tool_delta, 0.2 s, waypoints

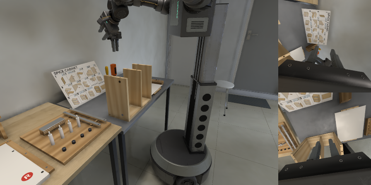R -175 145 1110, 0 100 0, 48 0 88, 28. L -210 31 908, -60 57 57, -41 -82 40, 40. Base. Camera 1279, -1 40 91, 100 3 0

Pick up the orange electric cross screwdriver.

R536535523500500500537 L501500501500500500500 B501500500
